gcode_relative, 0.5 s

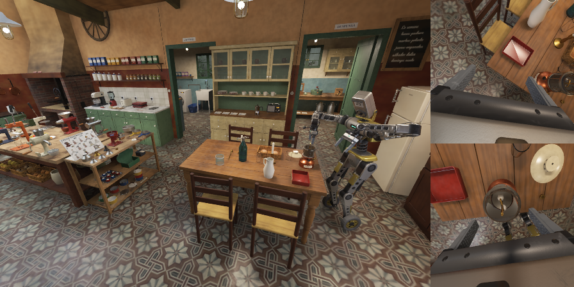R 496 -49 304, 0 0 -100, -29 -96 0, 110. L 457 319 398, 53 0 -85, -1 -100 0, 110. Base. Camera 1535 1621 1084, -2 -91 -41, -100 4 -3

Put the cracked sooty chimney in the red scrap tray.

T1 G91 G1 X-0.1 Y0.4 Z-46.8
